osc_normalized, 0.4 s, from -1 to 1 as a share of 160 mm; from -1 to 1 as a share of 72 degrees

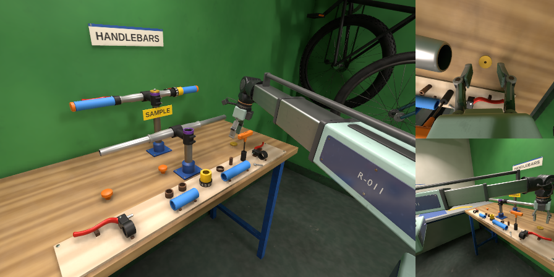R 769 -397 865, 20 6 -98, 26 -97 0, 51. Base. Camera 212 314 1242, 65 -63 -42, -68 -73 3

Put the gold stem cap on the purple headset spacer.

[0.010, 0.010, -0.085, -0.021, -0.023, 0.007, -0.07, 0.000, 0.000, 0.000]
